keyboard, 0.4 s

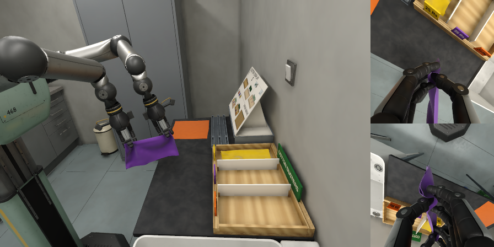R -281 446 742, 17 98 -2, -37 9 93, 0, tips 0 -5 145, 23 -2 143, 0 10 150, -23 -2 144. L -133 450 803, 27 96 -3, 36 -13 -92, 0, tips 0 6 144, 23 6 143, 0 -11 148, -23 3 144. Base. Camera 682, -5 45 89, 99 11 0

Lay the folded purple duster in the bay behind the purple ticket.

R> d2 f1 w2 L> d2 f1 w1 B 66 52 -5.9
